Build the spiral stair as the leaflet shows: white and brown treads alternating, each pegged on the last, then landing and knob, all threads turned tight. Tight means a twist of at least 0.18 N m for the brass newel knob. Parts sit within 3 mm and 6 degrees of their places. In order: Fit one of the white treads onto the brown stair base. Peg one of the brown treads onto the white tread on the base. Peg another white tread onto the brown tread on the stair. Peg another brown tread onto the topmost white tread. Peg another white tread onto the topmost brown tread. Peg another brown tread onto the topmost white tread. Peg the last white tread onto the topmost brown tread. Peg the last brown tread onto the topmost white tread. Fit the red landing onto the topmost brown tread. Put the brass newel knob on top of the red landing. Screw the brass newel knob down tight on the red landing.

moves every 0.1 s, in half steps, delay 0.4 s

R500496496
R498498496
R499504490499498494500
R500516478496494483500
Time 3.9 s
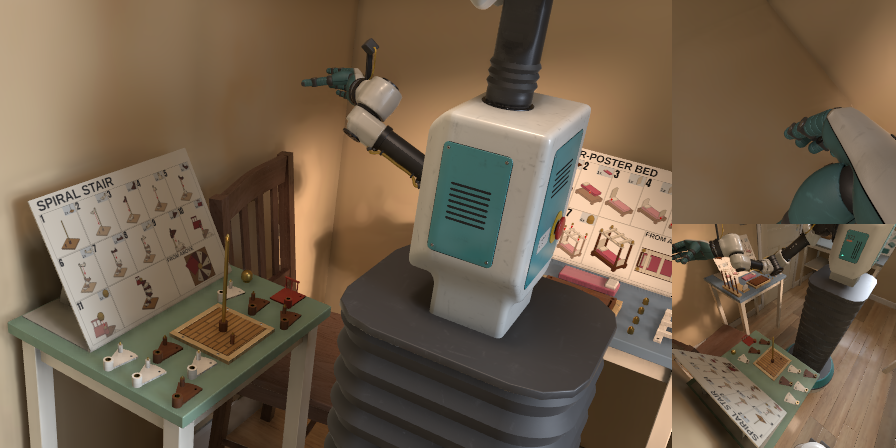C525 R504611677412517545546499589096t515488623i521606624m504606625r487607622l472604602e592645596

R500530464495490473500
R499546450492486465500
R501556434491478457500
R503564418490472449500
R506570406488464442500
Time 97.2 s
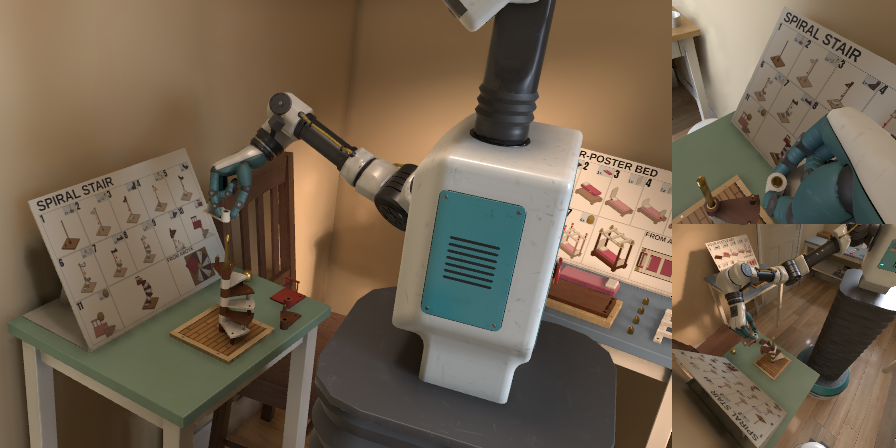C525 R465659594502588452400500496005t515532624i516560626m507544568r490541560l479540554e547632569

R505496472
R504496486
hold
hold
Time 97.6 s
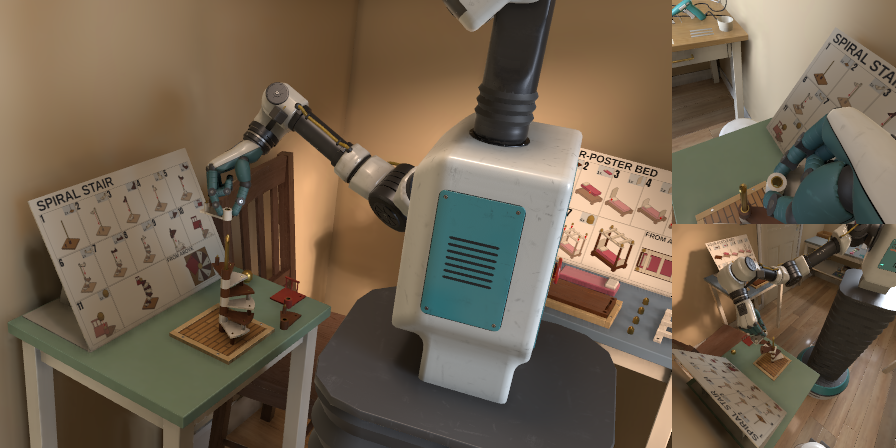C525 R466655586509588453402500480005t515532624i516560626m507544568r490541560l479540554e547633568

R503502490500504498500
R504508480500506498500
R505514476500508500500
R504514480500508500500
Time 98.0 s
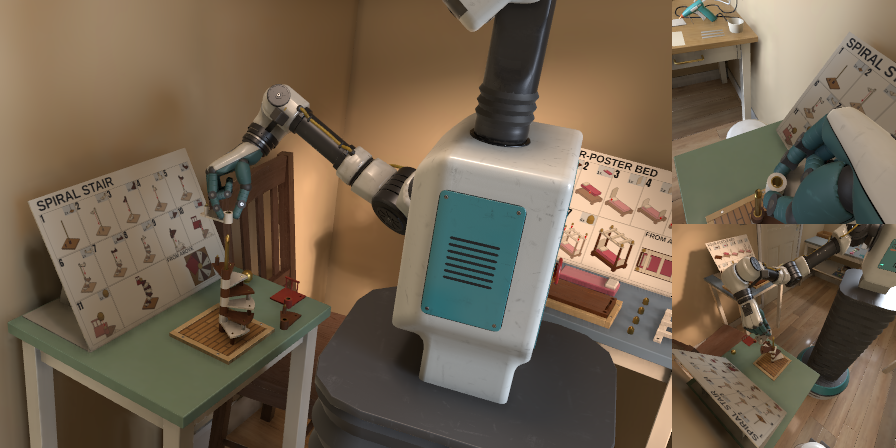C525 R467655583510587452402499478005t515532624i516560626m507544568r490541560l479540554e548634568

R503518488
R503524494
R502534496500502500500
R500544496
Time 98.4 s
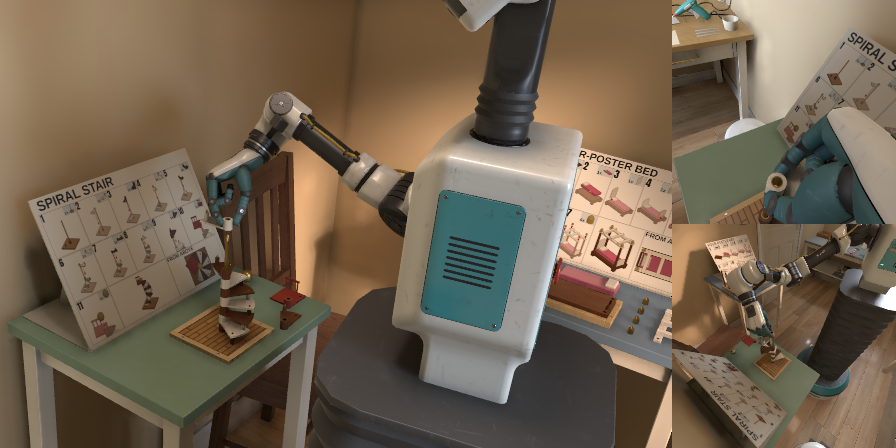C525 R467657579509587452402500482005t515532624i516560626m507544568r490541560l479540554e551636567

R500552496
R500556496500502500500
R500544498
R502528498
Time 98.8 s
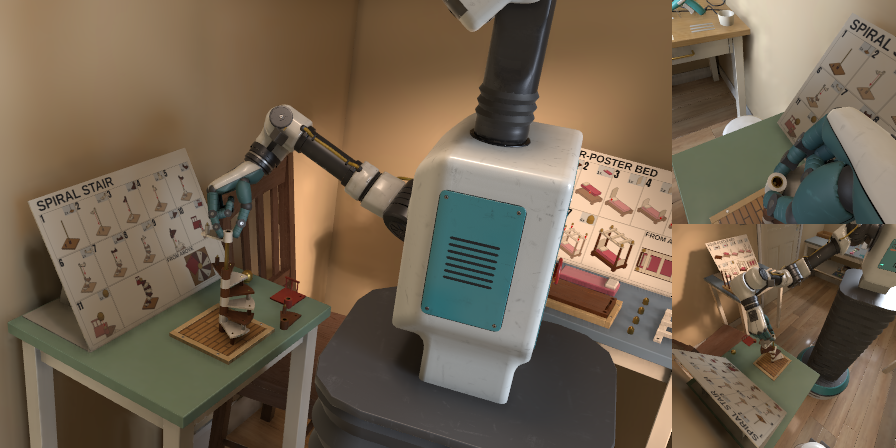C525 R468665579508587452401500485005t516532624i516560626m507544568r490541560l479540554e553640565

R502512498
hold
hold
hold
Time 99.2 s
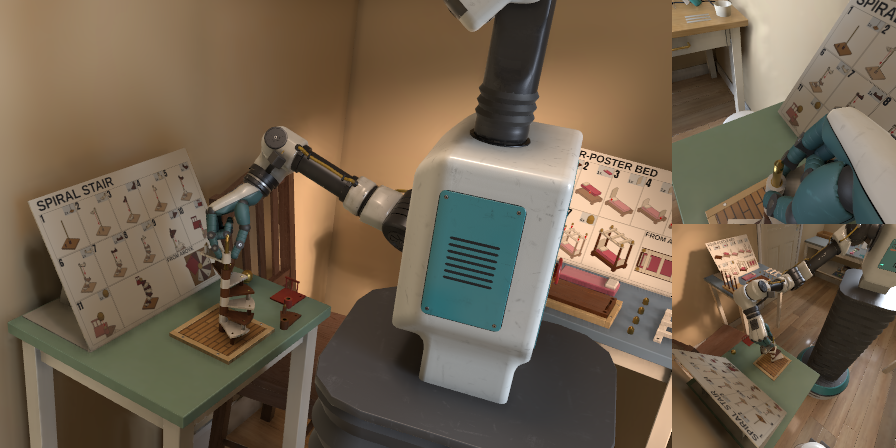C525 R468675579508587451401500485005t516532624i516560626m507544568r490541560l479540554e553643562

hold
R500498496
R500500496
R500502498
R500504498
R500504498
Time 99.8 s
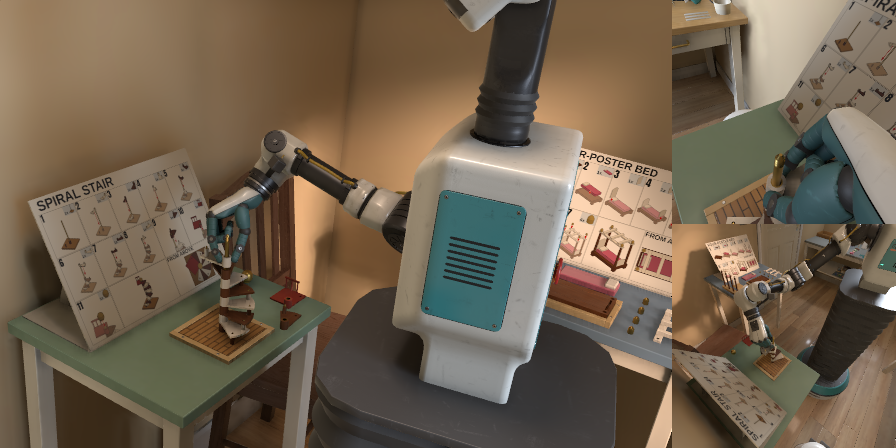C525 R468676579508587452401500485005t516532624i516560626m507544568r490541560l479540554e553643562

R500504496502498500500
R500504496
hold
hold
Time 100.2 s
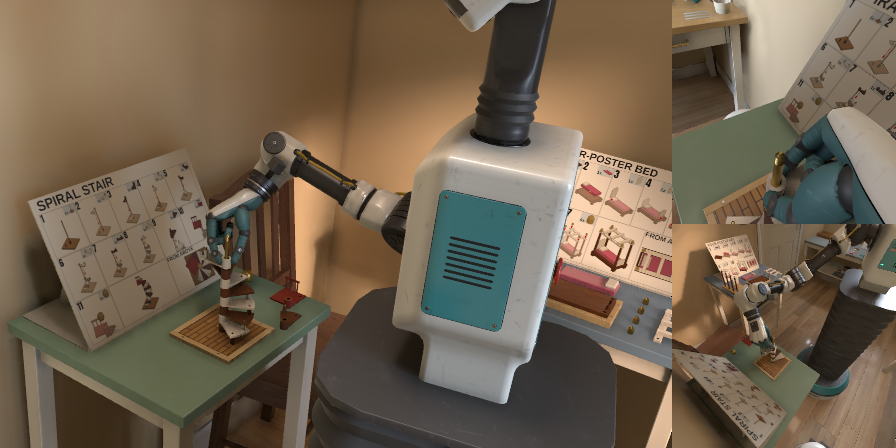C525 R467677578507587452401500485005t516532624i516560626m507544568r490541560l479540554e553643562

R502498498
hold
hold
Rt501504499i500497499m500500499r500501499l500500499
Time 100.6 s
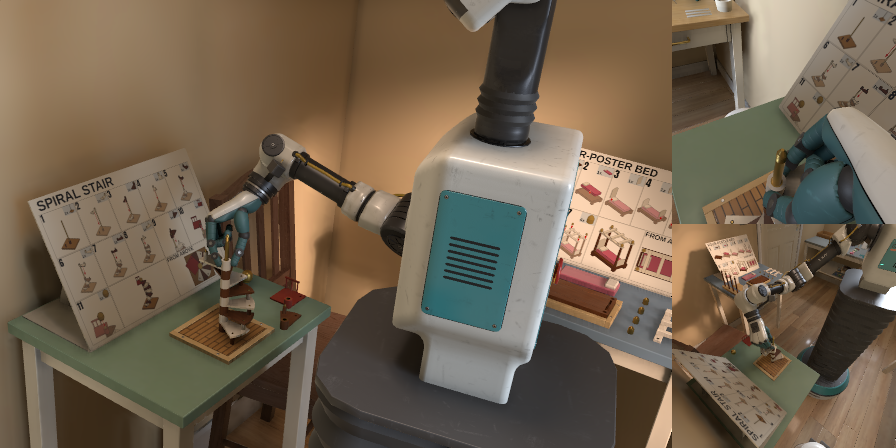C525 R467678578508588452401500484005t516532624i516560626m507544568r490541560l479540554e552644561

Rt500502500i500499500r500500499l500500499
Rt500499500i500501500m500500501r500499500l500500501
Rt500497500i500503500m500500501r500500501l500500501
Rt500495500i500504500
hold
Rt499499500i499503500m500500502r500500502l500500502
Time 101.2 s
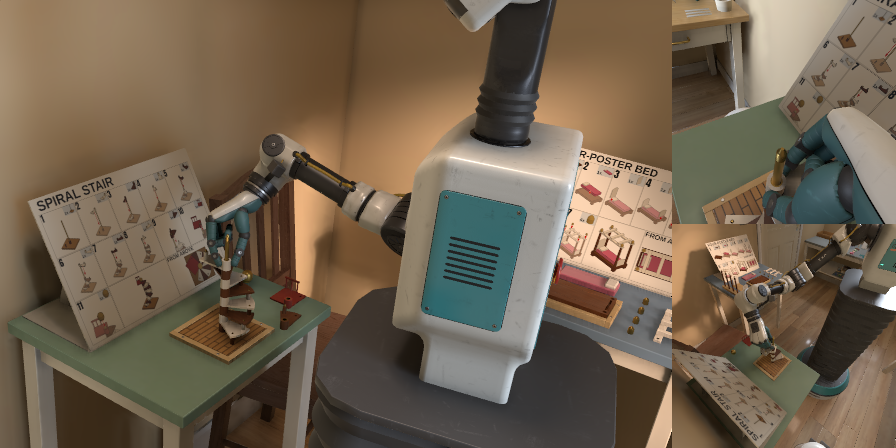C525 R468678578508588452401500485006t516531624i516561626m507544567r490541559l478540554e552644561

Rm500499504r500498503
Rr500498503
Rm500499503r500499503l500500502
Rm500500502
Rm500500502r500501502l501499503
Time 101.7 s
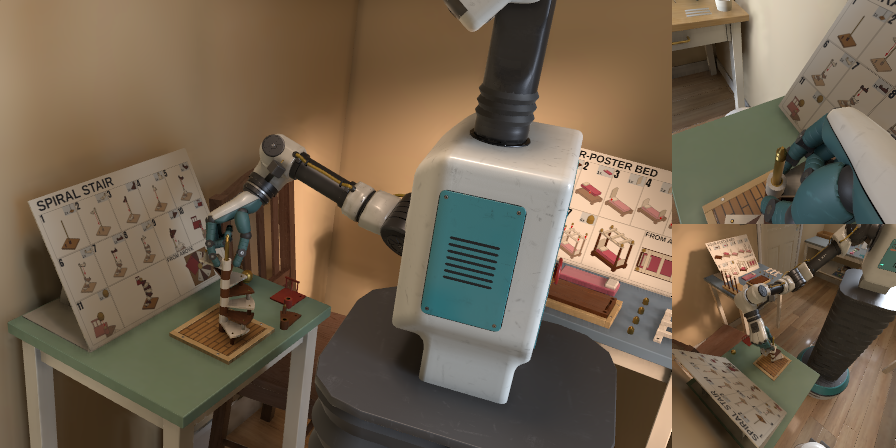C525 R468678578508587452401501485012t515527624i515565626m507544569r490541561l478540556e552644561

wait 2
R499480510500500502500t500499500i500501500
R498464522
R498450534500504500500
R500448536500510500500t500499500
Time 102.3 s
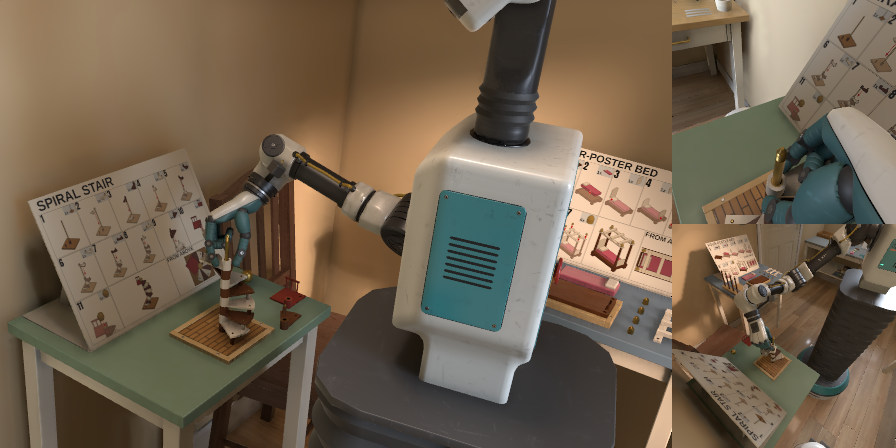C525 R468678578508587452401500485011t515528624i515566626m507543574r490540565l479539559e552644561

R505456531500516500500
R512472521502522500500
R519488514502530500500
R523498511502534500500
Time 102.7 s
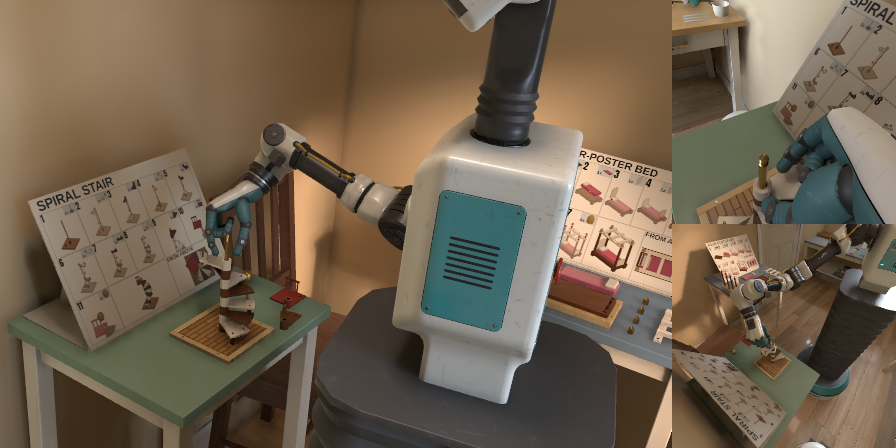C525 R467673583507587452401500485013t515527624i515567626m507543574r490540566l479539560e551640564

R526506505500538500500
R524510501500538500500
R526512497502538500500
R526514497502538500500
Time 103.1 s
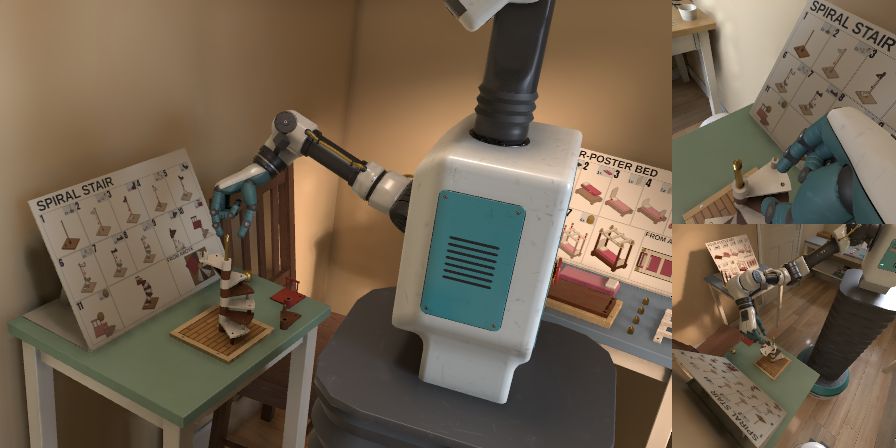C525 R469667589498588452400500504013t515526624i515567626m507543574r490540566l479539560e562637569

R527516495500538500500
R527518493500538500500
R529520493500538500500
R529520491500538500500
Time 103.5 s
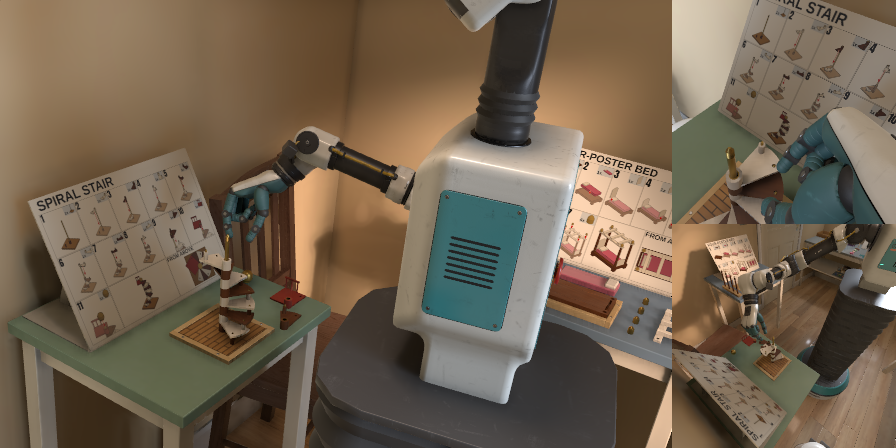C525 R474670590485588455405500532013t515526624i515567626m507543574r490540566l479539560e579633570

R531518491500538500500
R531518491500538500500
R533518492500538500500
R537518490500538498500
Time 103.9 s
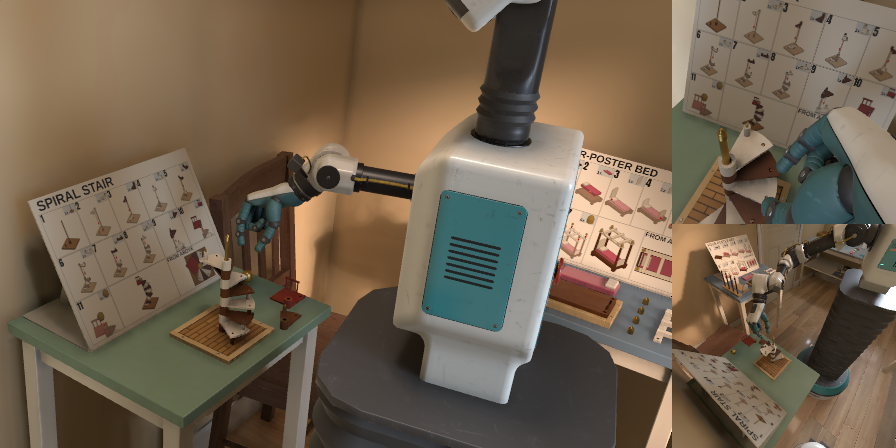C525 R480674589474588461417500556013t515526624i515567626m507543574r490540566l479539560e592628570

R539518492500538498500
R539518492502538500500
R541518492502538500500
R541518492500538500500
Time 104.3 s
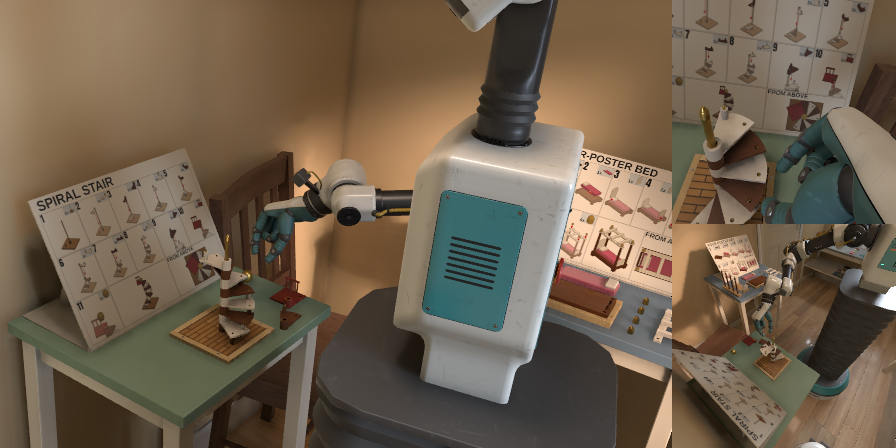C525 R486679588464588470436500577014t515526624i515567626m507543574r490540566l479539560e600627567

R541518494500538498500
R541520494500538498500
R539524494500538498500
R537528494500538500500
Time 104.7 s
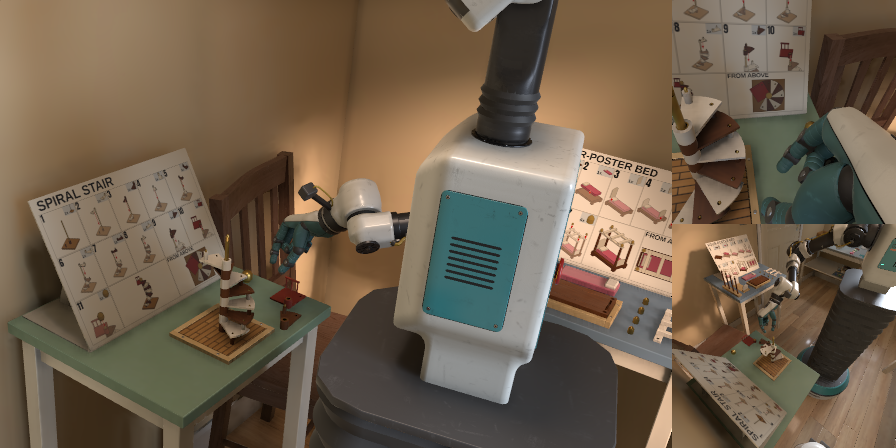C525 R495683587458589482459499591014t515526624i515567626m507543574r490540566l479539560e606630561

R531532493500536500500
R525536495500532498500
R512542497500528498500
R502544500500522498500
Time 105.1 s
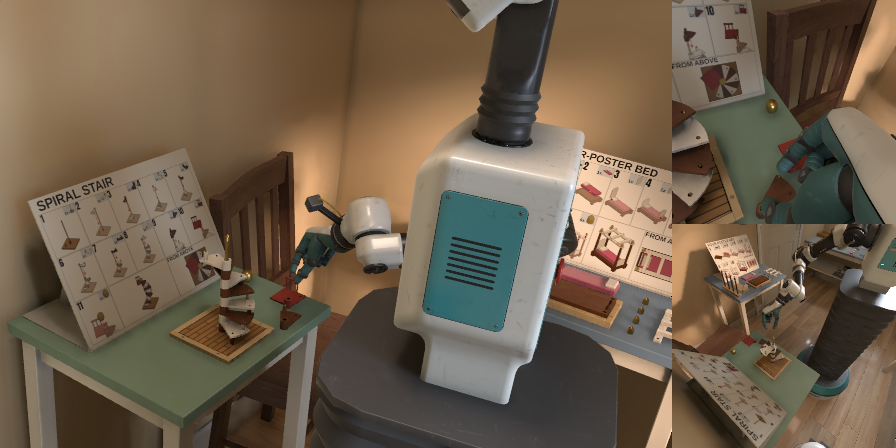C525 R504688587455589494486500599014t515526624i515567626m507543574r490540566l479539560e609641549

R494538499500514498500
R492526499500508498500
R494512499
hold
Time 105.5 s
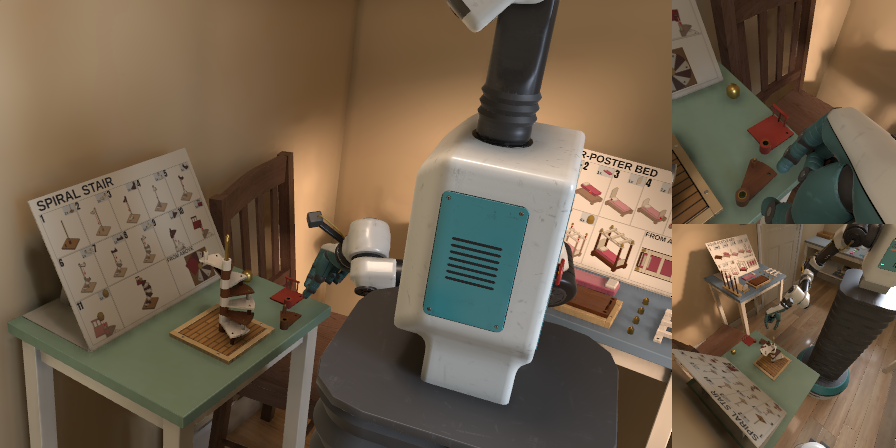C525 R509696587455589504508500600014t515526624i515567626m507543574r490540566l479539560e604653534

hold
hold
hold
hold
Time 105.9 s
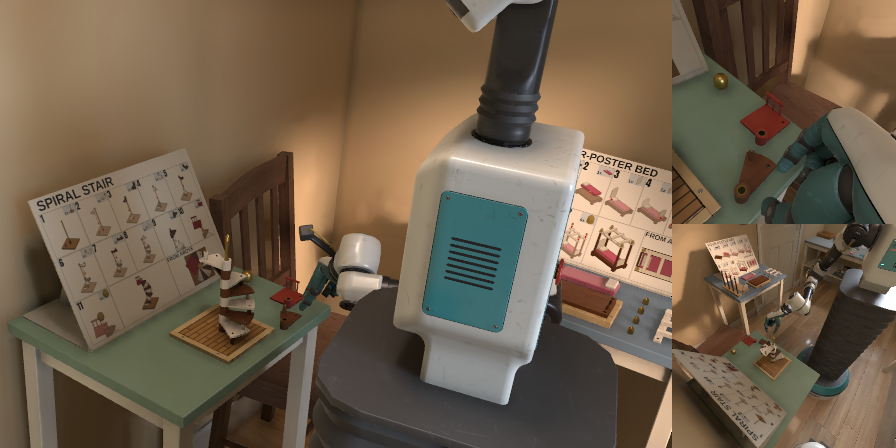C525 R508701587456590506513500599014t515526624i515567626m507543574r490540566l479539560e601657530

R496498500
hold
hold
R498498498
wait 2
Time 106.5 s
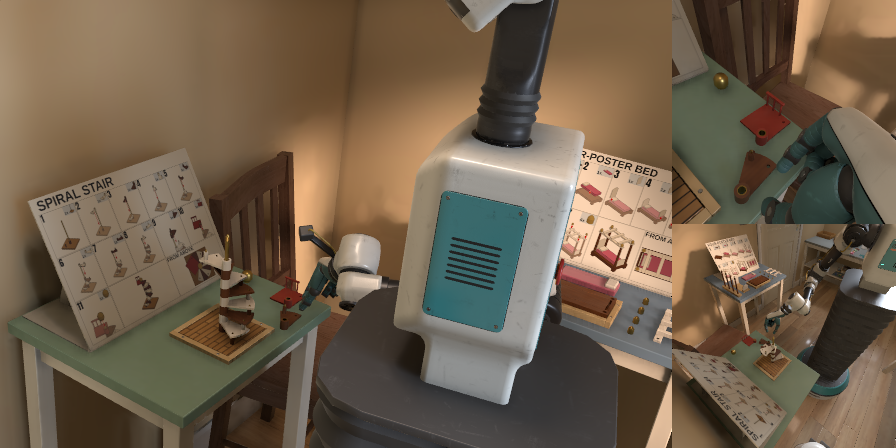C525 R508701587456590506513500599014t515526624i515567626m507543574r490540566l479539560e601657530

R486508498
R474520501
R461534504
R459542504
R468542502
R482538500
R494528499
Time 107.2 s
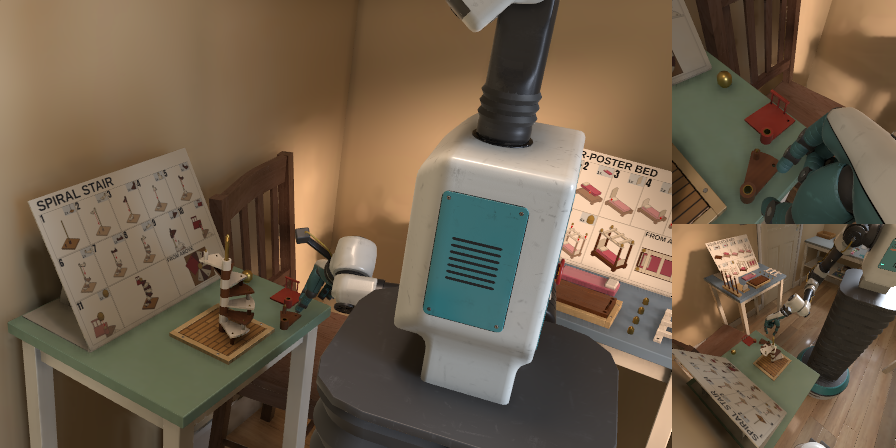C525 R504704587456590506513500599014t515526624i515567626m507543574r490540566l479539560e595661526

R498520500
R498508500
hold
hold
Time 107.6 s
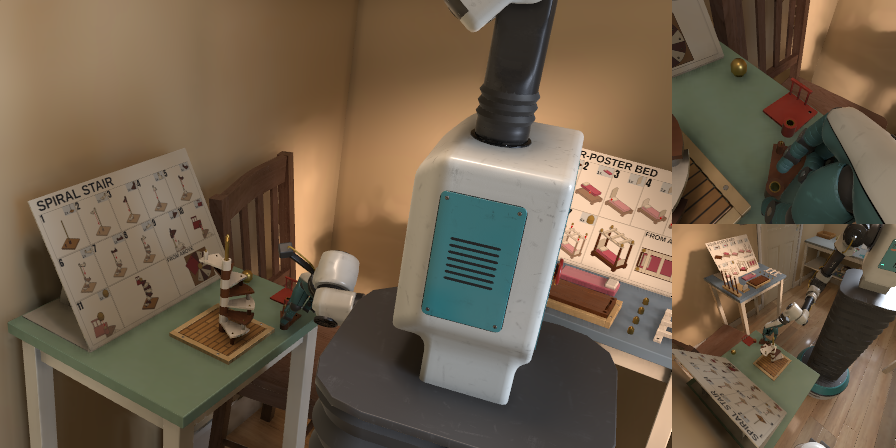C525 R499712588456590506513500599014t515526624i515567626m507543574r490540566l479539560e588664523

Rt500505500i500493500
hold
Rt500505500i501493500
Rt500505500i501493500
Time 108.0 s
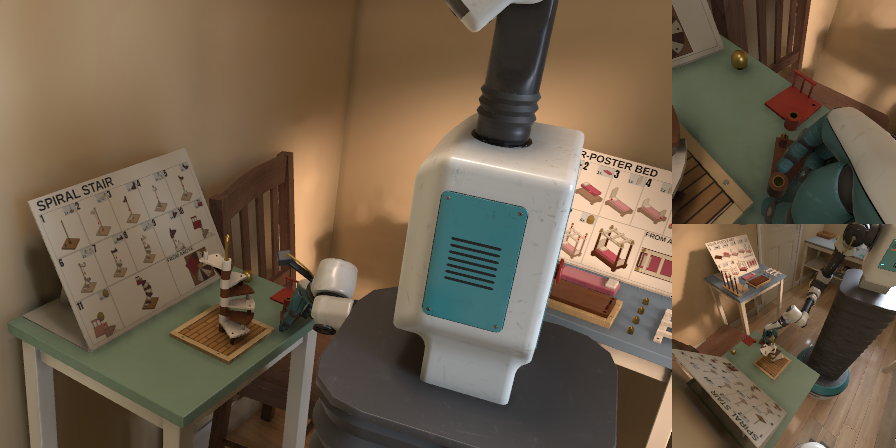C525 R499715588456590506513500599014t515526624i515567626m507543574r490540566l479539560e587664522

Rt500501500i500497499
Rt500505498i501493497m500501499r500500499l500500499
Rt500506498m500500497r500500497l500500497
Rt501508498i501493498
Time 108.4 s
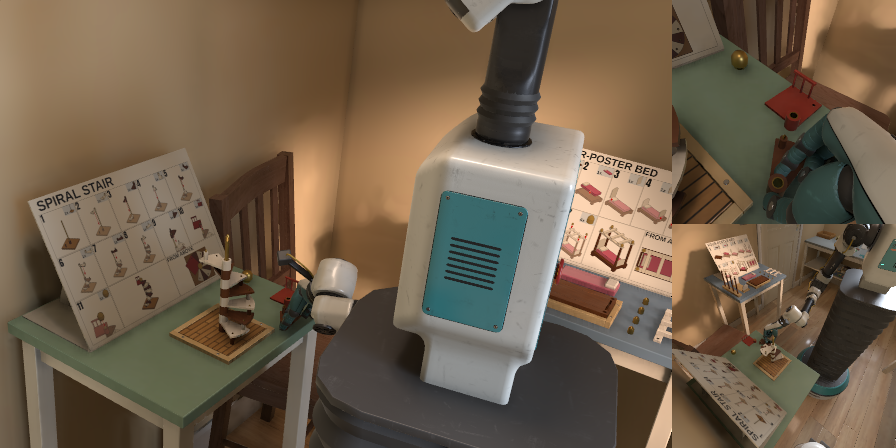C525 R499715588456590506513500599005t515531625i516560627m507543574r490540566l479539560e587664522

Rm500500497r500500497l501500497
Rm500500497r500500497
Rm500500497l500501498
R498494498
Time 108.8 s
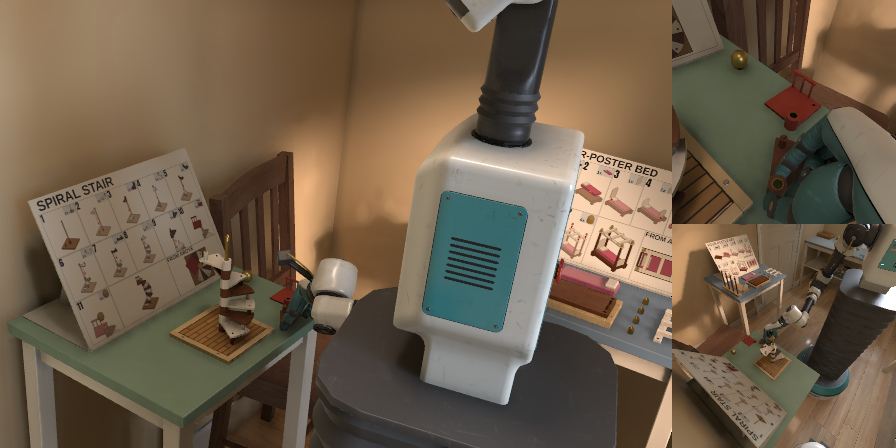C525 R499715588456590506513500599005t515531624i516558625m507543572r491540563l479539557e587664522

R500476498m500501498r499501499l500501499
R500452498
R496428502500494500500
R488412503500486500500
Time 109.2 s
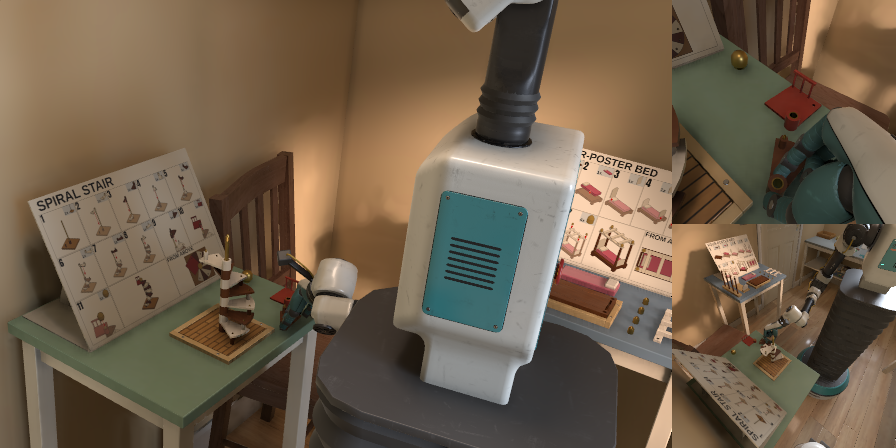C525 R499715588456590506513500599005t515531624i516559626m507543568r491540560l479540555e587664522

R479414506500476500500
R473424507500468500500
R471434509500464500500
R469442509500462500500
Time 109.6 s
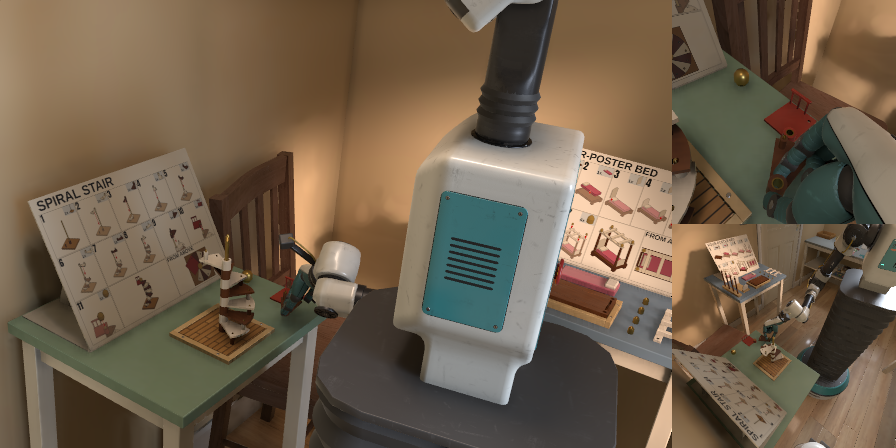C525 R498704588455589505510500599005t515531624i516559626m507545567r490541560l479541554e590663525

R467448508500462500500
R467452508500462500500
R467454506500462500500
R469458507500462500500
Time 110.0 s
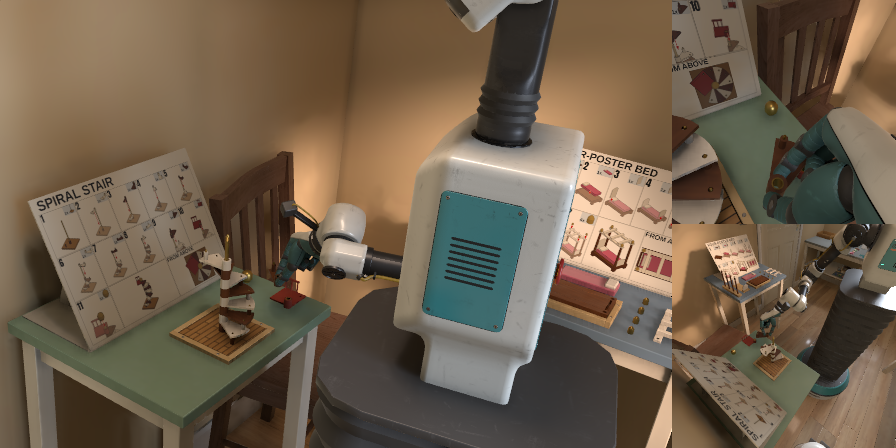C525 R492688590456589493484500599005t515531624i516559626m507545567r490541560l479541554e595653544

R469460507500462500500
R469462507500462500500
R469462507500462500500
R469460507500464500500
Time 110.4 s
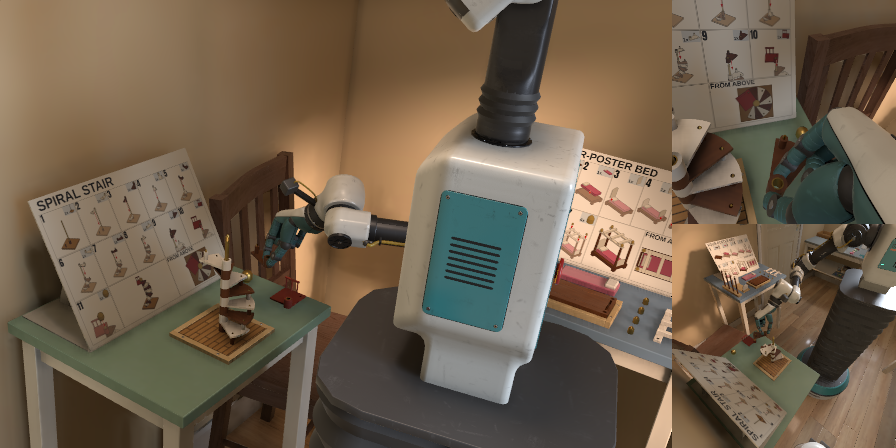C525 R486679591460590481457500590005t515531624i516559626m507545567r490541560l479541554e595641559

R471462505500464500500
R472462501500462500500
R474462499500462500500
R476460499500462500500
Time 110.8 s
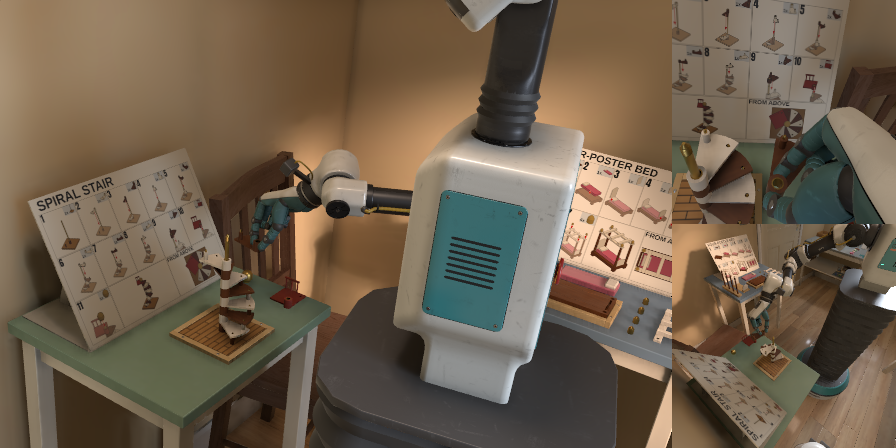C525 R481673592466590472437500578005t515531624i516559626m507545567r490541560l479541554e593633566

R478460496500462500500
R479460490500462500500
R482464482500464500500
R483468476500468500500
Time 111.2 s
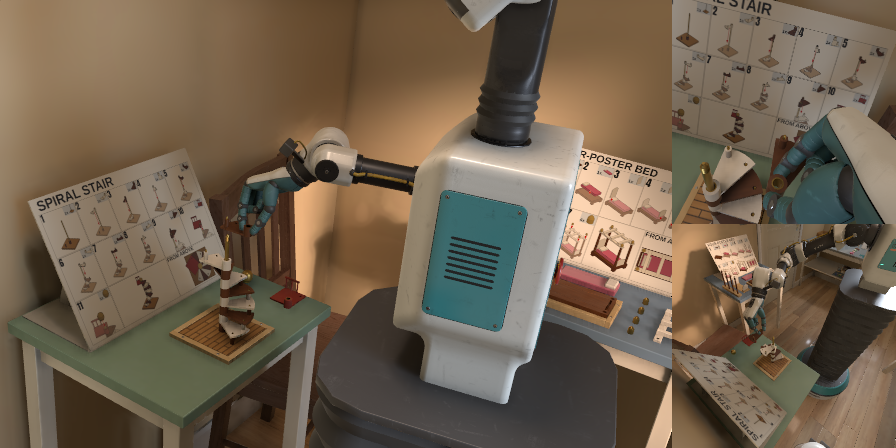C525 R475664593476590463417500555005t515531624i516559626m507545567r490541560l479541554e585628572

R483474468500472500500
R484482460500478500500
R488490462500486500500
R491494471500492500500
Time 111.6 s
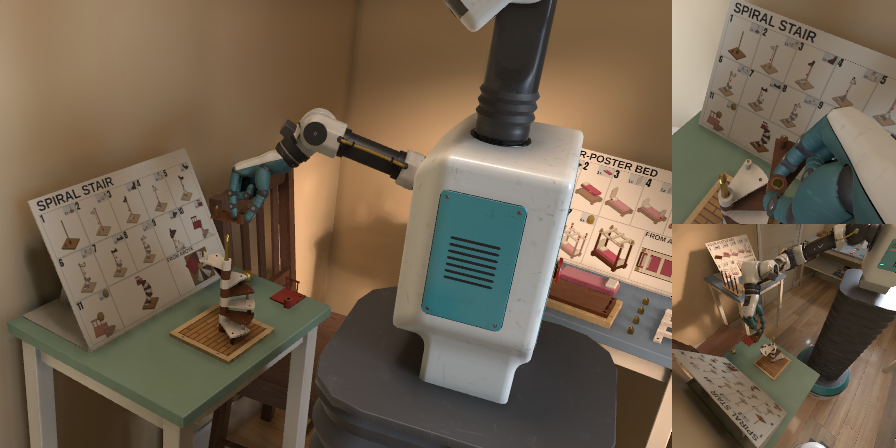C525 R472658591485590458406500534005t515531624i516559626m507545567r490541560l479541554e578629573

R496496483
hold
hold
hold
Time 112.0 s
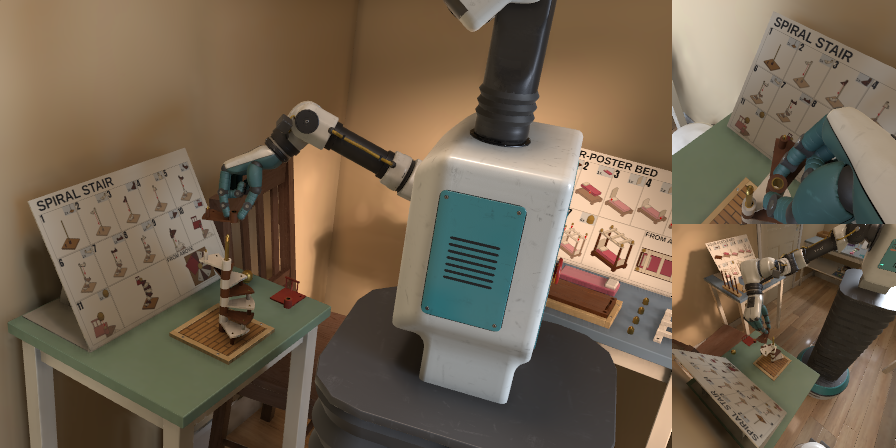C525 R469655583491590456402500521005t515531624i516559626m507545567r490541560l479541554e570633571

hold
R502498496
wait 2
R500496496
hold
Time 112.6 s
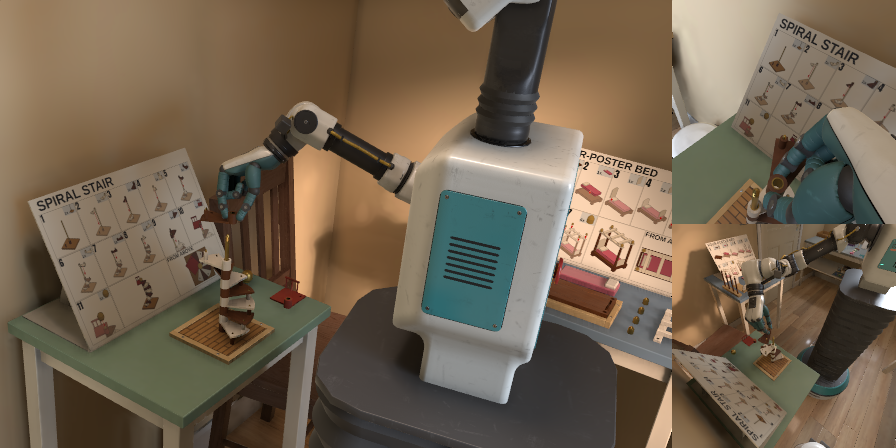C525 R469655583491589456402500520005t515531624i516559626m507545567r490541560l479541554e570633571

hold
R497500488
R494504477500498500500
R493510475
R494516479500498500500
R497522488
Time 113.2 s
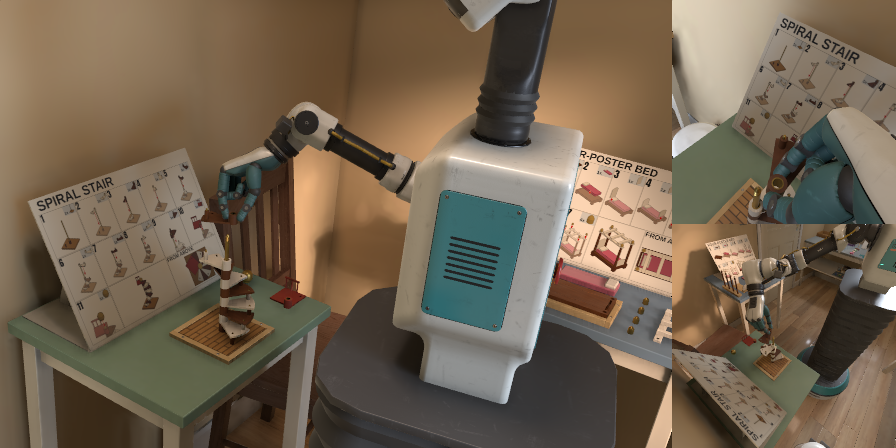C525 R469655582491589456402500520005t515531624i516559626m507545567r490541560l479541554e570633571

R499526494500498500500
R500538498
R500546498
R500542498
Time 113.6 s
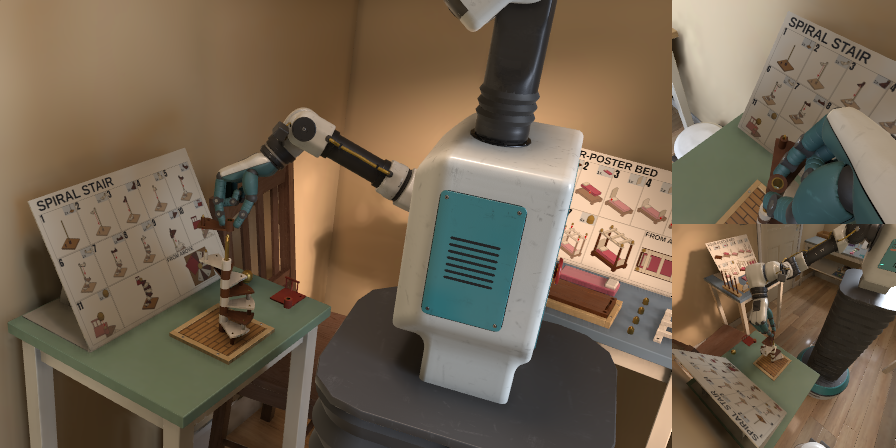C525 R468658578491589456402500519005t515531624i516559626m507545567r490541560l479541554e569638568

R500530498
R500514498
hold
hold
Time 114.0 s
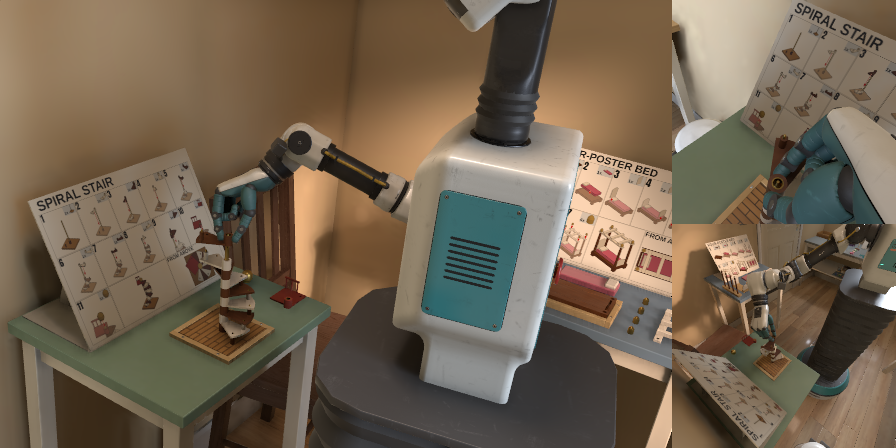C525 R468667578492589456402500518005t515531624i516559626m507545567r490541560l479541554e568642565

hold
hold
hold
R500498498500502500500
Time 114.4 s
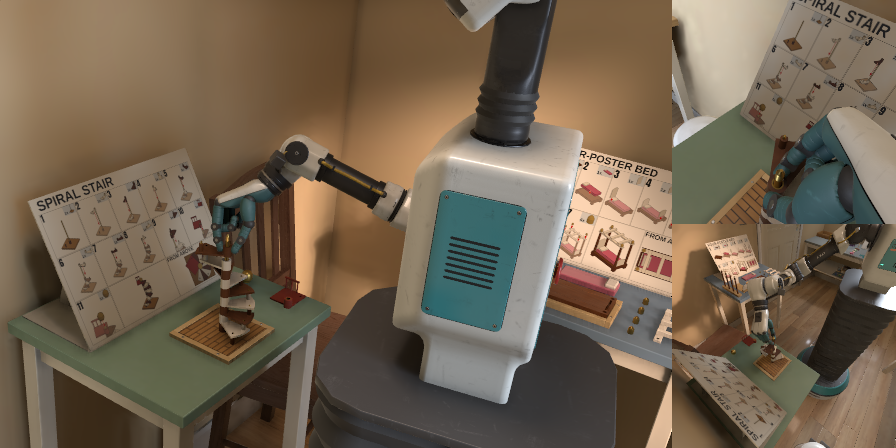C525 R468670578492589456402500518005t515531624i516559626m507545567r490541560l479541554e568643564

R500500498
R500504496
R500506496
R500504498
R500504498
R500502498
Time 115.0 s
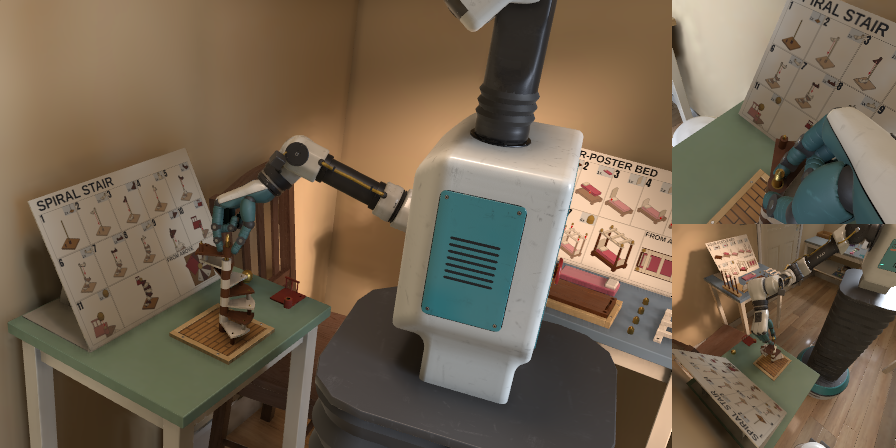C525 R468671578491589456402500519005t515531624i516559626m507545567r490541560l479541554e568643563

hold
R500498496
hold
hold
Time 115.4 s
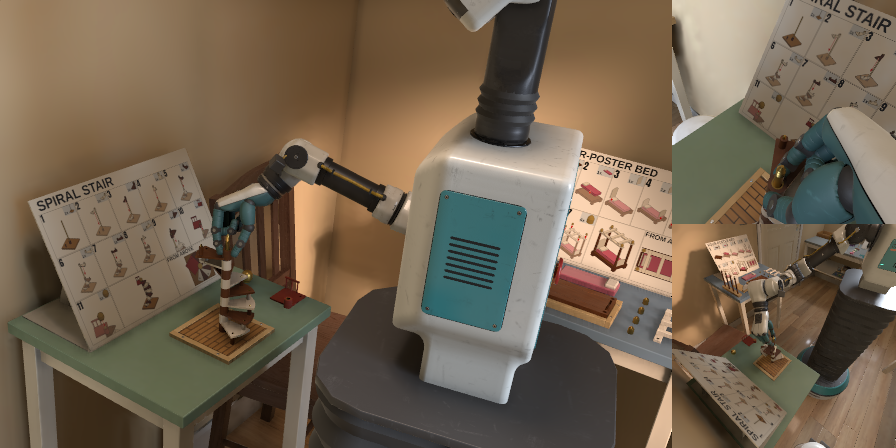C525 R468672578491589456402500519005t515531624i516559626m507545567r490541560l479541554e568644563

hold
Rt501504499i501497499
Rt500499500i500499500
Rt500498500i500502500
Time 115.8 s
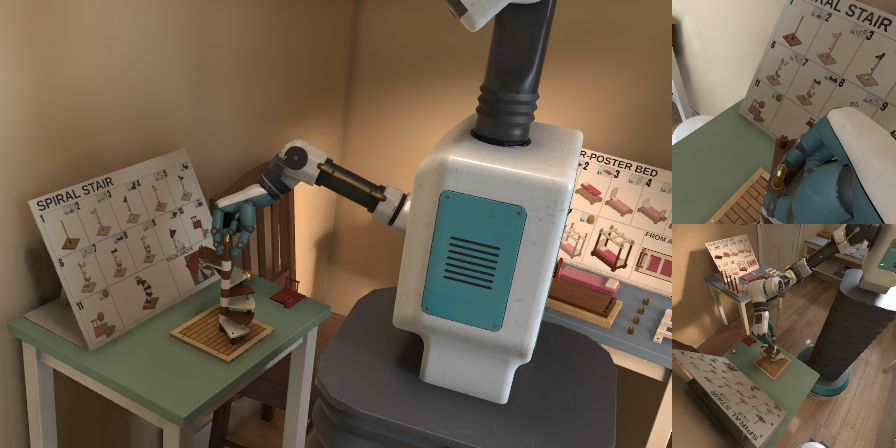C525 R468673578491589456402500519006t515531624i516560626m507545567r490541560l479541554e568644563

Rt500496500i499504500
Rt500495500i499507500m500500502r500500502l500499501
Rt500498500i499506500r500499503l500499503
Ri500503500l501498503
Rt500502500m499500502r500500502l501499503
Rt500501500r500500502
Rm500500502r500500502
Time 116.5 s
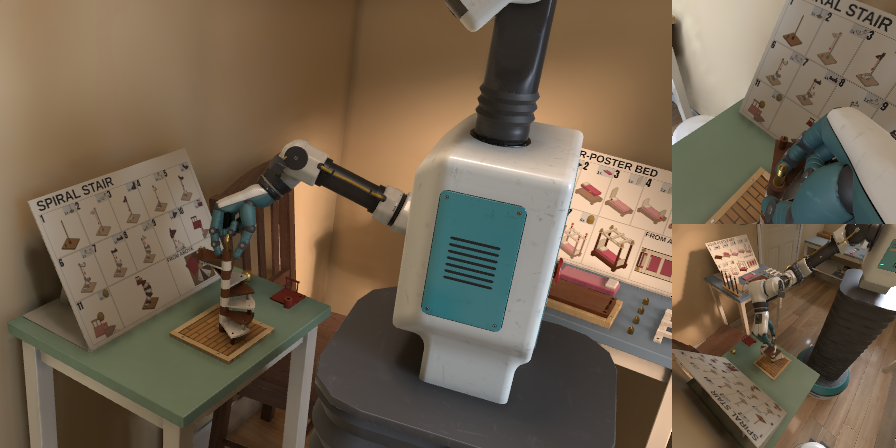C525 R468673578491589456402500519014t515526625i515566626m507544569r490540562l478540556e568644563

Rm500500502r500500502l500500501
Rm500500502
Ri500499499m500500502
R502494500t500499500i500501499
R503480510m500500502
R506464523m500499501
R508448535500506500500
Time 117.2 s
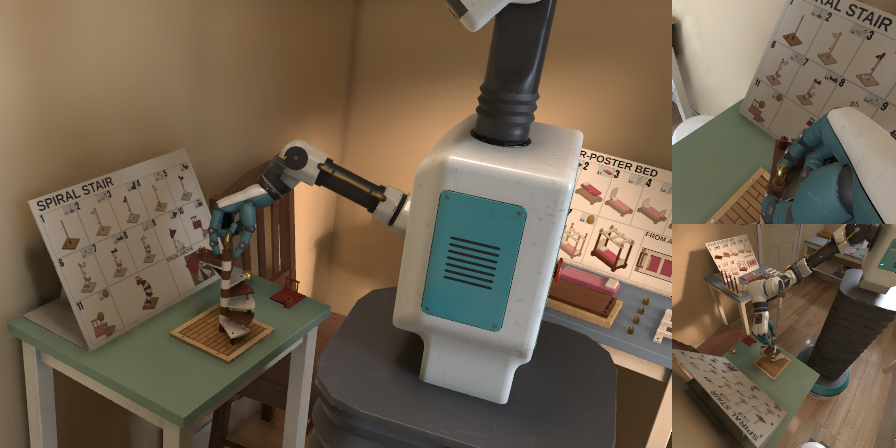C525 R468673578491589456402500519012t515528624i515566626m506544572r490540566l479539559e568644563

R512444542500512500500
R512452538500518500500
R513468528500526500500
R512482519500532500500
